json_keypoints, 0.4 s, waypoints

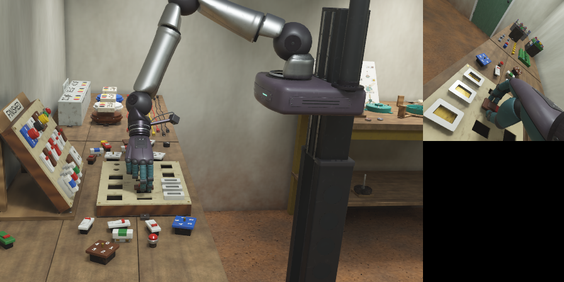R 494 132 60, -1 0 -100, -2 100 0, 19, tips 14 29 124, 23 63 125, 6 63 125, -10 43 56, -22 42 51. Base. Camera 549 1355 559, -18 -94 -28, -98 17 6
{"arm": {"points": [495.0, 131.4, 179.9, 493.8, 112.1, 59.9, 493.2, 151.0, 60.0], "thumb": [14.5, 29.2, 124.0], "index": [23.4, 63.2, 125.2], "middle": [5.9, 63.2, 124.9], "ring": [-10.1, 43.2, 55.8], "little": [-21.8, 41.6, 51.1]}, "base": [0.0, 0.0, 0.000]}

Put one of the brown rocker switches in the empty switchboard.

{"arm": {"points": [494.6, 131.7, 175.2, 493.4, 119.6, 55.2, 493.1, 144.0, 55.3], "thumb": [16.5, 45.7, 119.1], "index": [22.6, 54.8, 122.9], "middle": [5.9, 55.7, 122.1], "ring": [-10.4, 42.7, 55.9], "little": [-21.2, 40.8, 51.9]}}
